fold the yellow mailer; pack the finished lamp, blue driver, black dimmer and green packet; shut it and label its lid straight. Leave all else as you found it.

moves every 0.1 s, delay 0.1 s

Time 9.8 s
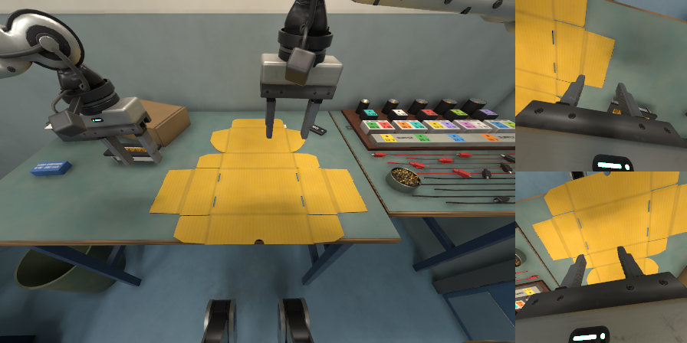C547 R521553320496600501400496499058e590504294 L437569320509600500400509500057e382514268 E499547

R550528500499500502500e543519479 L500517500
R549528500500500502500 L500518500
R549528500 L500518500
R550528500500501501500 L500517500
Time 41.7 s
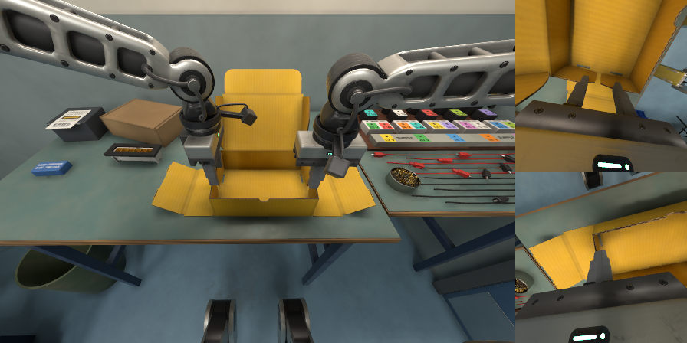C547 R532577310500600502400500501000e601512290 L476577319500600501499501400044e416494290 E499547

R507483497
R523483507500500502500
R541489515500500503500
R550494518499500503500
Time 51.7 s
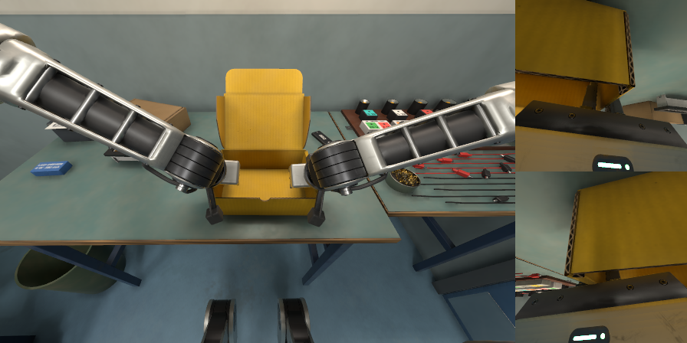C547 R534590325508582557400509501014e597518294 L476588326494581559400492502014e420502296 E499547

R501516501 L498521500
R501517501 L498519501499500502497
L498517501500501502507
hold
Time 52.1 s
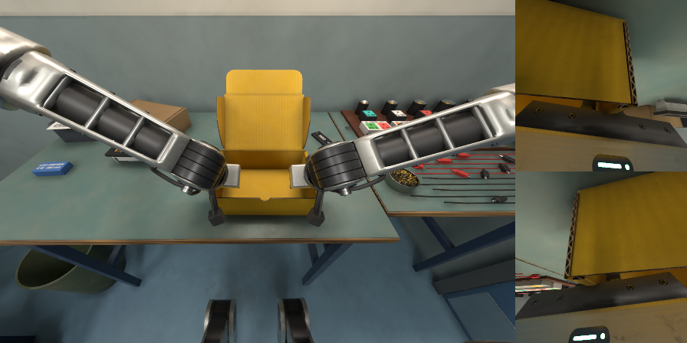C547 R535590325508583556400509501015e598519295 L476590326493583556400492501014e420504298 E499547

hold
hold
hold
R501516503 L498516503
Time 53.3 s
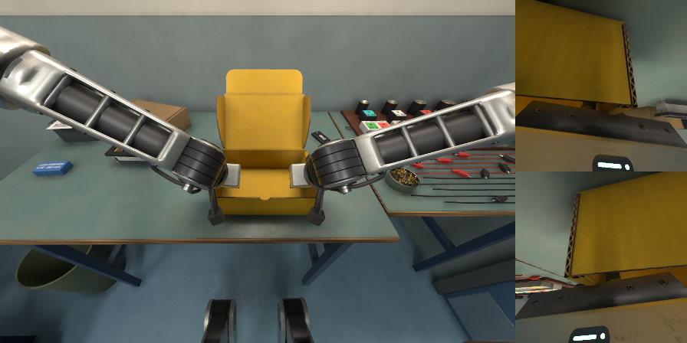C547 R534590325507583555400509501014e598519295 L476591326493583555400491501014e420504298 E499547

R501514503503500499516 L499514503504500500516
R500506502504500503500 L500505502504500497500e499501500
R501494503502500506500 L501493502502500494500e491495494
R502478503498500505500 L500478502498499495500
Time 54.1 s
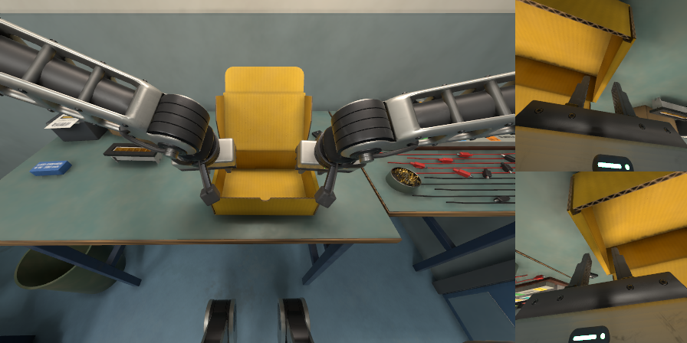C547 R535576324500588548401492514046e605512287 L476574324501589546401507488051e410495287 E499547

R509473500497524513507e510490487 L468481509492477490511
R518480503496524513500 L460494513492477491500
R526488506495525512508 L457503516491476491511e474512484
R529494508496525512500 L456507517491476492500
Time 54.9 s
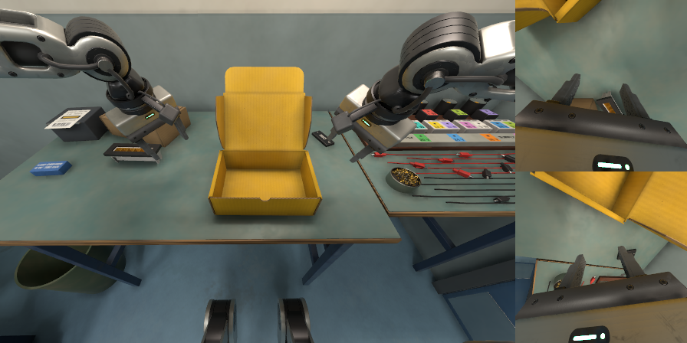C547 R554564328498593537446468578060e618515272 L442569336501598522438518423073e390504274 E499547

R525500518496525510500 L456506516491475497500e498505500
R521501522496525509500 L456506516492475497500e500504503
R516502526495526509500 L456505517493475498500e501508506
R510503529495526508500 L456506517492475499500e503513510
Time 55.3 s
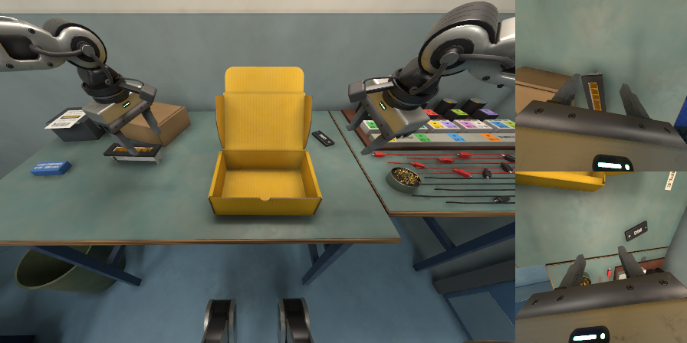C547 R563564335497595532480468593060e619516271 L425571342501599510468510406073e390506275 E499547

R506503530496526508500 L462505515493479500500
R503503531496526508500 L476503509496489500500
R502504531496526507500e482496521 L488501504
R500506530495526507500
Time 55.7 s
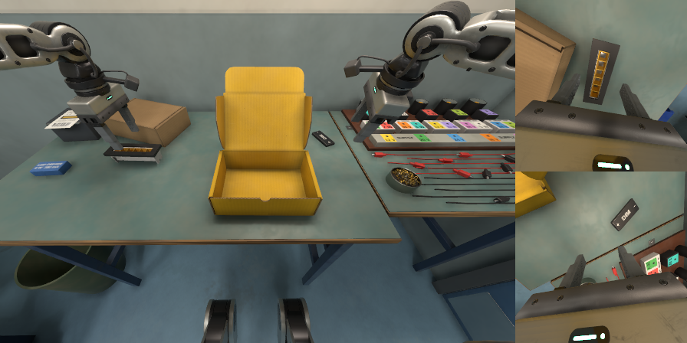C547 R566565350496597525527477593060e611515281 L409573348501600500497500400073e391510279 E499547

R498508529495526507500
R497513528496526506500
R495517526496526506500
R493520523495527505500
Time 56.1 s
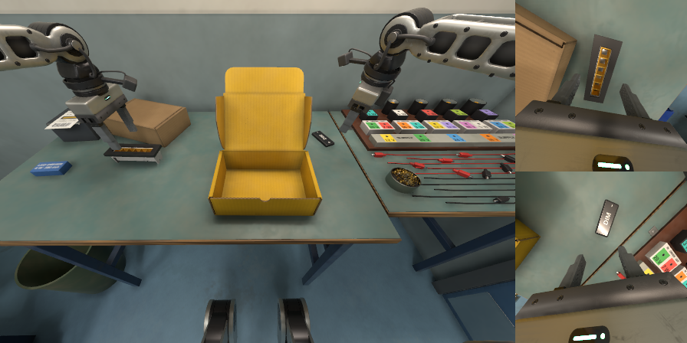C547 R566569361496598520559487579060e604516288 L409573349500600500496500400073e391510279 E499547

R491522521495527505500
R491523519495526504500
R492521516496522504500
R494514511498512502500
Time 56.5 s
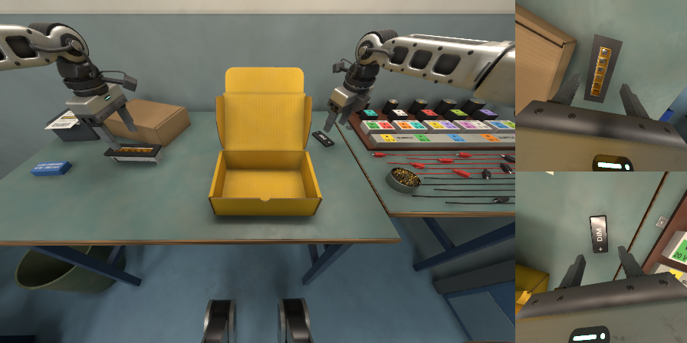C547 R562578371495599514587498550060e593521297 L409573349500600500496500400073e391510279 E499547

R497507506
R499503503
R500501501
hold
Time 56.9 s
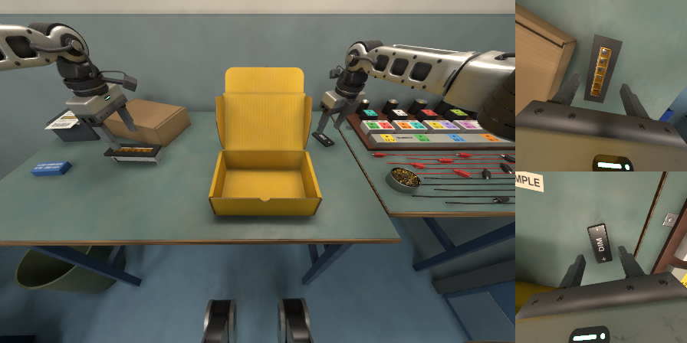C547 R561582374494599512592500540060e588523300 L409573349500600500496500400073e391510279 E499547

hold
hold
R499513503 L500514502
R497525505 L499527504
R497524504 L499531504
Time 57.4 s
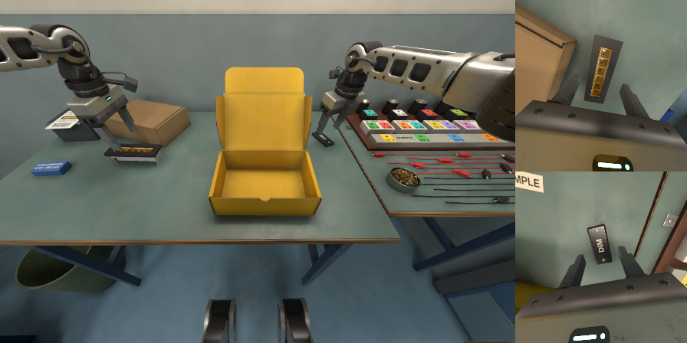C547 R560586375494599512592500540060e587526301 L409577349500600500496500400073e392513280 E499547

R498514502 L500527501
R500509501 L500518500
R500507501 L500510500
hold
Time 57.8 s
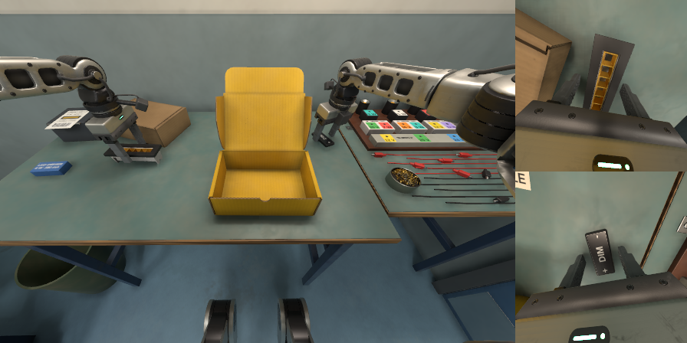C547 R560592376494599512592500540060e585528301 L408587350500600500496500400073e392516281 E499547

hold
R500500500500500500496 L500500500500500500496
hold
R499500500500500500496 L500500500500500500496
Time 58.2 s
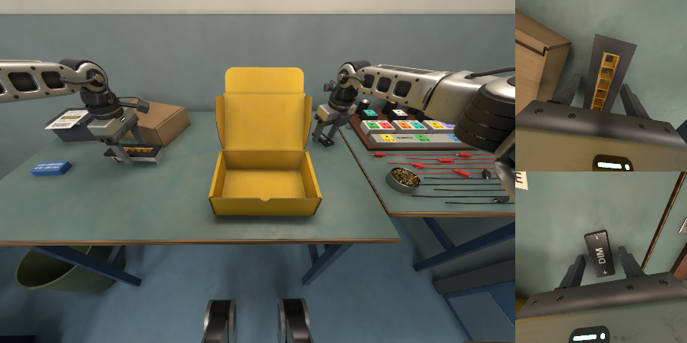C547 R560593376495599512592500540056e585529301 L408588350500600500496500400069e392516281 E499547

hold
R500500500500500500496 L500499500500500500496
hold
R500500500500500500496 L500500500500500500496
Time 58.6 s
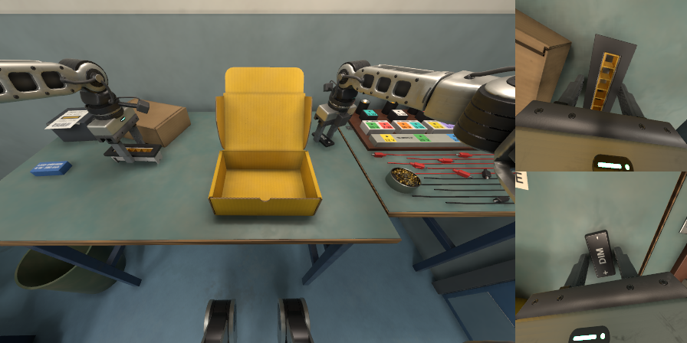C547 R560593376495599512592500540048e585529301 L408588350500600500496500400060e392516281 E499547

hold
R500500500500500500496 L500501500500500500496
hold
R500500500500500500496 L500500500500500500496
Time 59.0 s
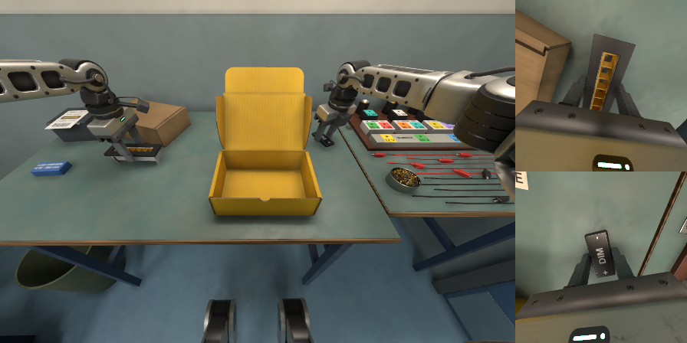C547 R560593376495599512592500540040e585529301 L408588350500600500496500400053e392516281 E499547

hold
R500500500500500500496 L500500500500500500496
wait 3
R500486500 L505477496
R501473499 L513457491
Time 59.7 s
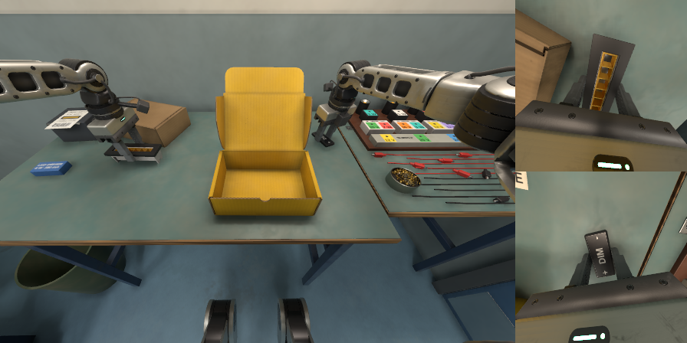C547 R560593376495599512592500540038e585529301 L408588350500600500496500400051e392516281 E499547

R503468494501498500500 L527460480
R504472488500494500500 L540477471e495484487
R507476482500490500500 L545485467e498485490
R509480478500486500500e524486485 L547486467500499500500e500486493
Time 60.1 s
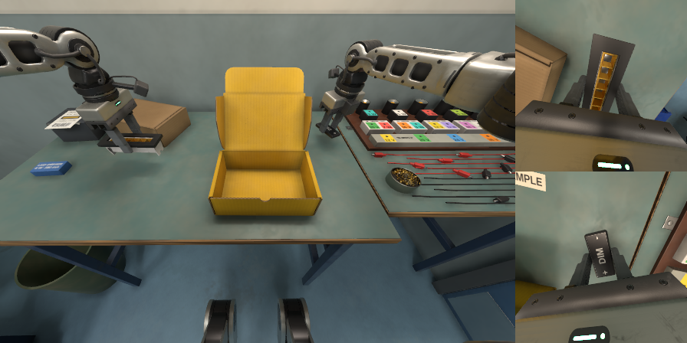C547 R561579372494599513589500546038e592521297 L422572340500600501496501400051e390507275 E499547

R509482475500484500500 L547486466e503488497
R508484474499484500500 L547486466e506487500
R508486473499484500500 L549487468e510486504
R506487472499484500500 L550488471499499499500e516484509
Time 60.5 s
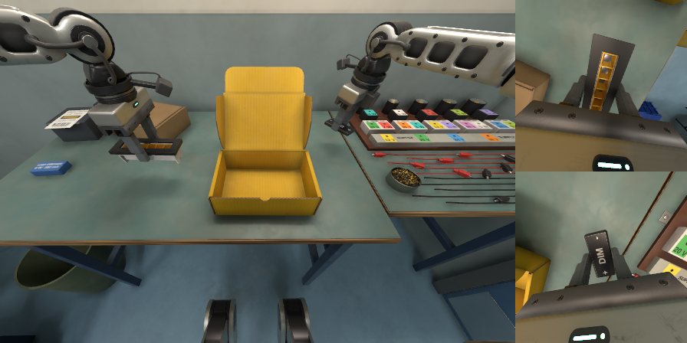C547 R565571361491599511576499565038e603517290 L442566325499600501497501400051e392502275 E499547

R504490470500484500500 L553491476e524483515
R503492469500484501500 L555493484e533483521
R502494469499484501500 L558496492500500500500e540486525
R500497469499484500500 L559499498e546489526
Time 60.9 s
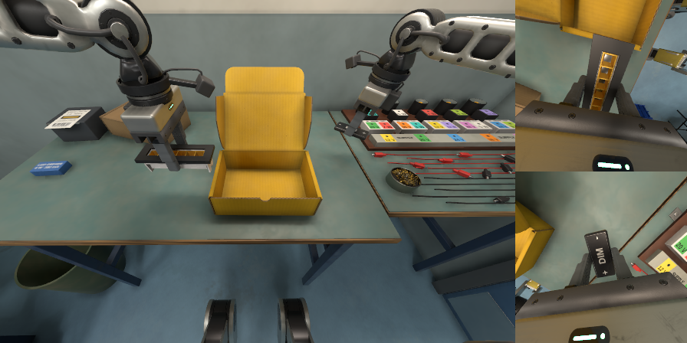C547 R566567348488599509557499582038e611517281 L466563316500600500498500400051e406494284 E499547

R498499468499484500500 L559500501500499499500e549492524
R498498468500484500500 L558499503
R498498468500484500500 L555500510
R498499469499484500500 L550502518
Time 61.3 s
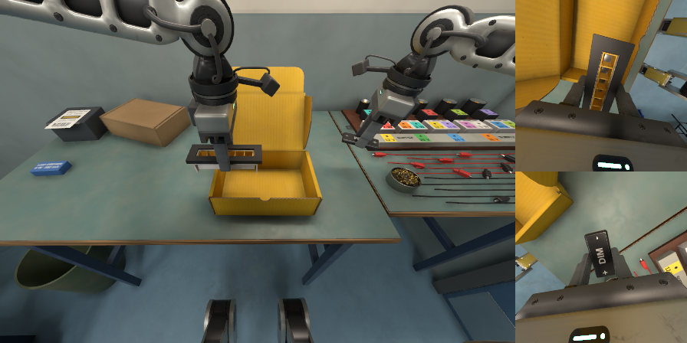C547 R566566336487599506538499592038e616517275 L488562316500600500499500400051e422492291 E499547

R498499469499484500500 L536514525
R498499468500484500500 L521527526
R498498468500484500500 L508534517
R498498470499486500500 L501535507501500500500e507514507
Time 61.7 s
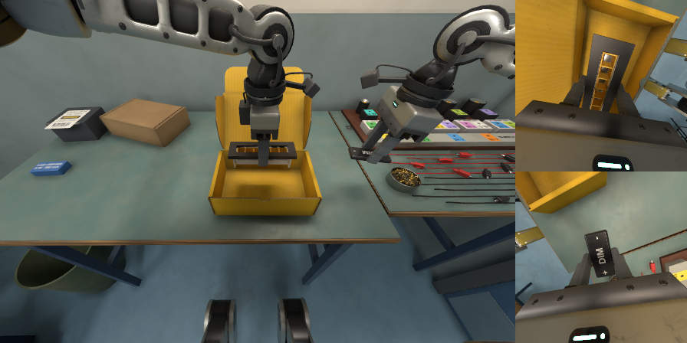C547 R565566320486599502512499599038e622519266 L506570326500600500499500400051e441500299 E499547

R499499477499491500500 L499534502
R499500485 L499532501
L499523500
L499512500500500500510
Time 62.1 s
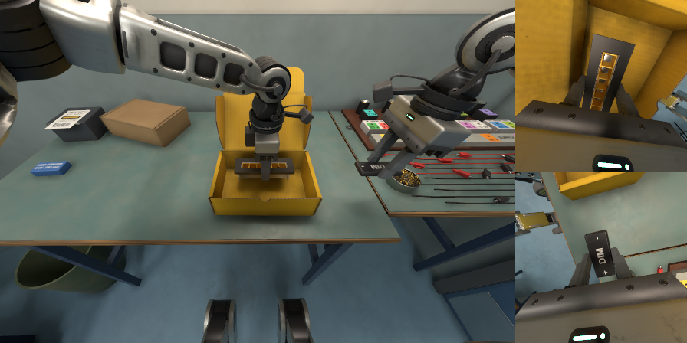C547 R564566312486599500500500600038e624520263 L506584327500600500499500400051e442505301 E499547

R500499500 L499503500500500500506
hold
R500500500
L500500500
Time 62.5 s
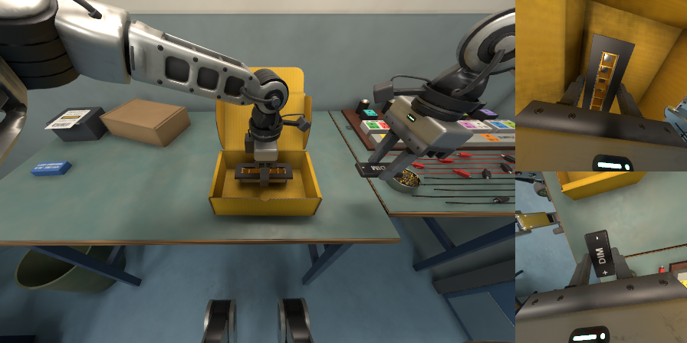C547 R564565311486599500500500600038e624520262 L505587327500600500499500400057e442506302 E499547

hold
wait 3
L500486500
L500470499
L500456493
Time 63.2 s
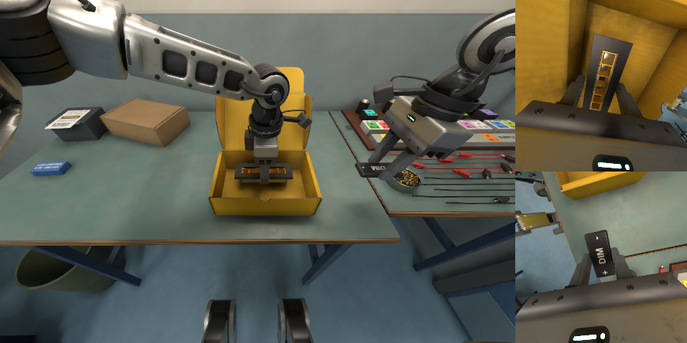C547 R564566311486599500501500600038e624520262 L505582327500600500499500400057e442505301 E499547

L498452486500499501503
L486464478500499502500
L471481474499499502500e472480485
L455495486499499502500e461488485
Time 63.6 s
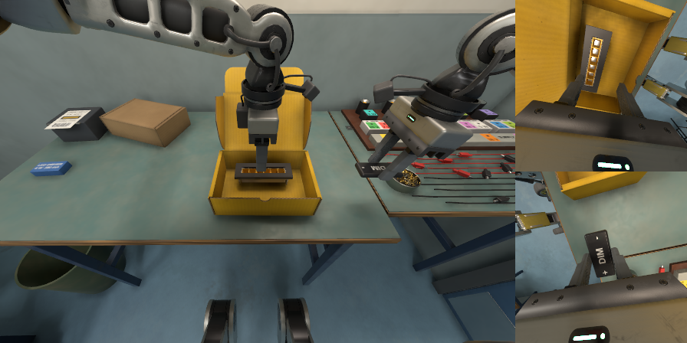C547 R564566311486599500501500600038e624520262 L499565318498600501501501400060e434493295 E499547

L444503501
L440507508500499502500
L440507508
L440506508499499502503
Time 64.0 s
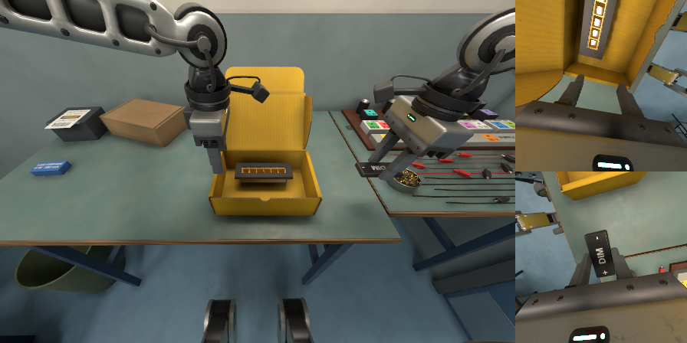C547 R564565311486599500501500600038e624520262 L477566320496600501502501400060e418494290 E499547

L440506509e461509479
L440507509500499502500
L440506509
L440506508500499502500
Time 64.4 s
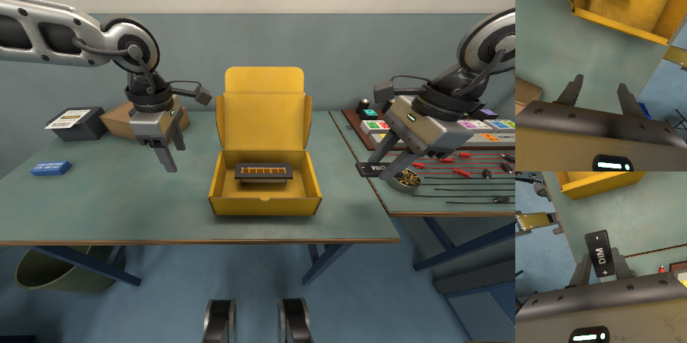C547 R564565311486599500501500600038e624520262 L447570324495600500503500400063e396500279 E499547

L441506508
L441506509500499502500
L440507509500499502500
L440507508500499502500
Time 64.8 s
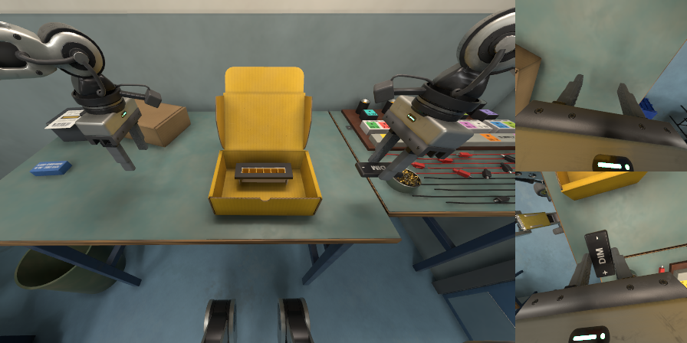C547 R564565311486599500501500600038e624520262 L421572328492600500504500400063e385507269 E499547

L441506508500500502500e485518484
L441505509500499502500e488519488
L440506509500499502500
L440506509500499502500
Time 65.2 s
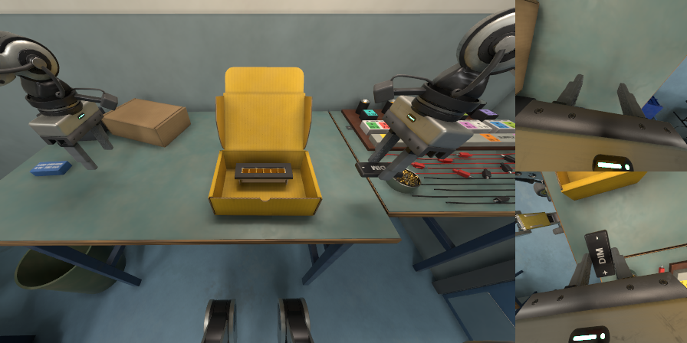C547 R564565311486599500501500600038e624520262 L398575331491600499506500400063e380514264 E499547

L441506509500499502500
L441506509
L441506509501500502500
L441506510501499503500
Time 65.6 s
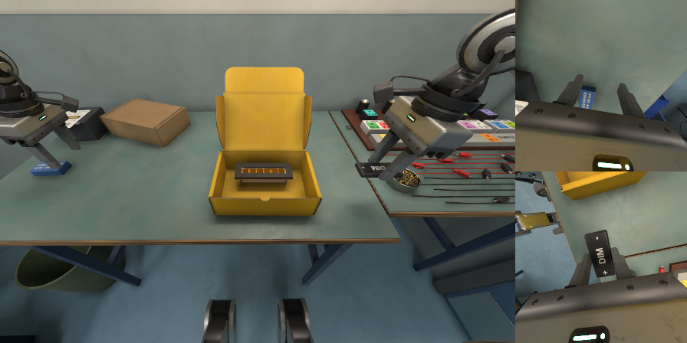C547 R564566311486599500501500600038e624520262 L368578335488599499507500400063e379518264 E499547

L445505510
L463503507
L483501504
L495500503
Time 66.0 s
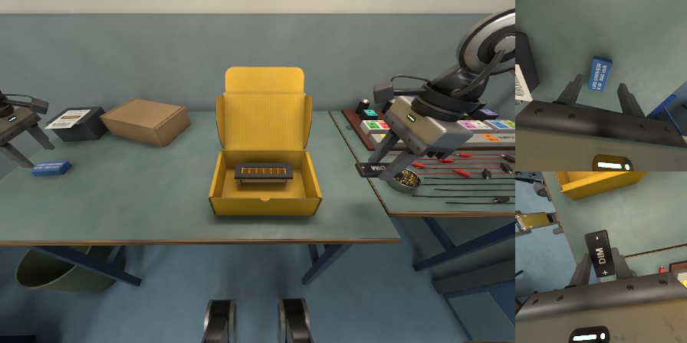C547 R564565311486599500501500600038e624520262 L352580337487599499508500400063e382520270 E499547

hold
hold
hold
L498512502
L495525504500499500500
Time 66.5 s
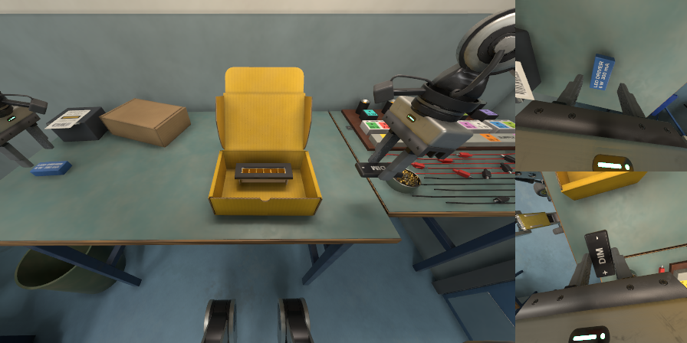C547 R564566311486599500501500600038e624520262 L351580338486599499507500400063e382520270 E499547

L495527503e505508510
L498521501
L499513500
L499508500
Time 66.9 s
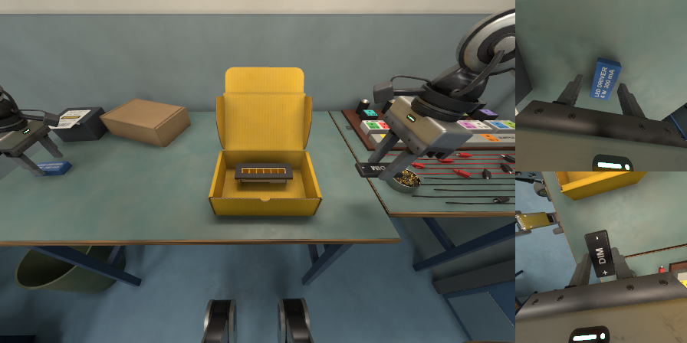C547 R564566311486599500501500600038e624520262 L349590339486599499508500400063e384524273 E499547

hold
hold
L500500500500500500496
L500500500
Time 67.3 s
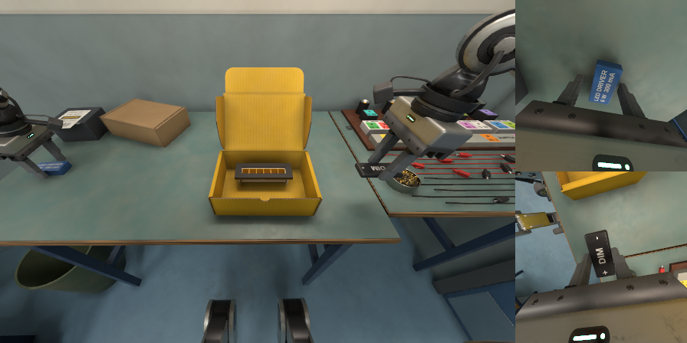C547 R564566311486599500501500600038e624520262 L349592339486599499508500400063e384525274 E499547

L500500500500500500496
hold
L500499500500500500496
hold
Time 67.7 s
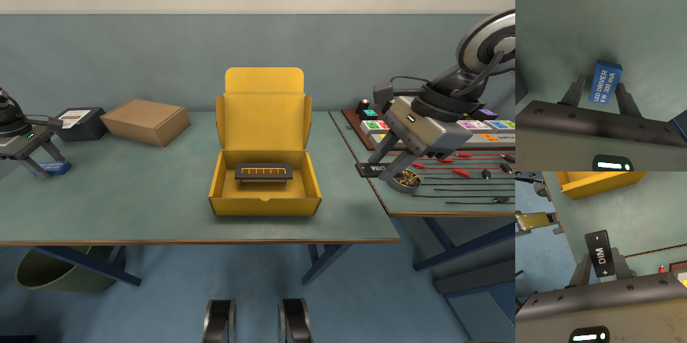C547 R564566311486599500501500600038e624520262 L349592339486599499508500400055e384525274 E499547

L500500500500500500496
hold
L500500500500500500496
L500500500
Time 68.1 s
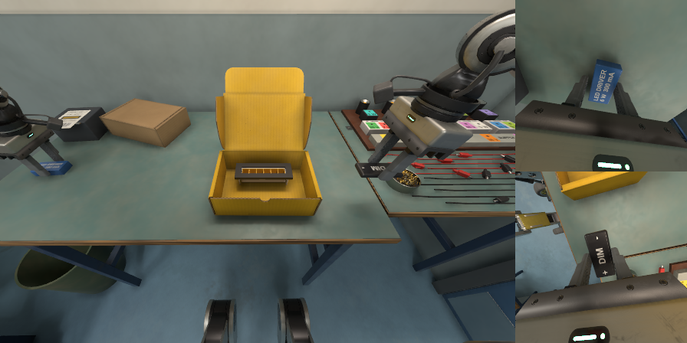C547 R564566311486599500501500600038e624520262 L349592339486599499508500400043e384525274 E499547

L500500500500500500496
hold
L500500500500500500496
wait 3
L508478498
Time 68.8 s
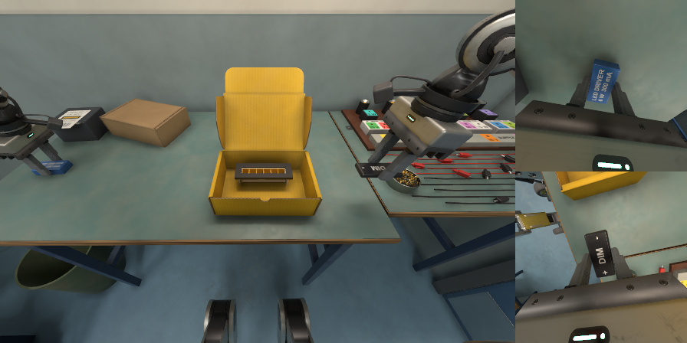C547 R564566311486599500501500600038e624520262 L349592339486599499508500400039e384525274 E499547

L519458496
L535465492
L548484488
L556493486499501500500
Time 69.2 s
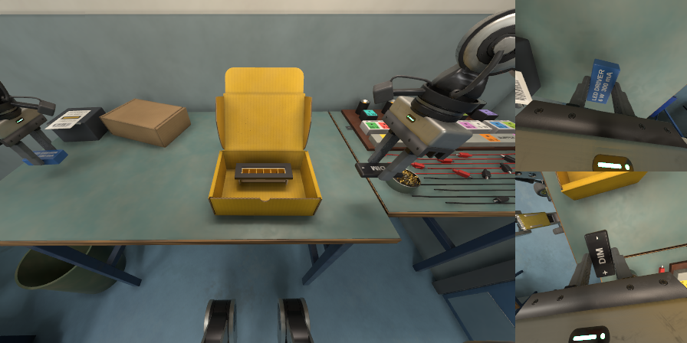C547 R564566311486599500501500600038e624520263 L358580337486599500508501400039e381519267 E499547

L560494486
L561494486500501499500e498494493
L561493486500501499500
L561493485499501499500
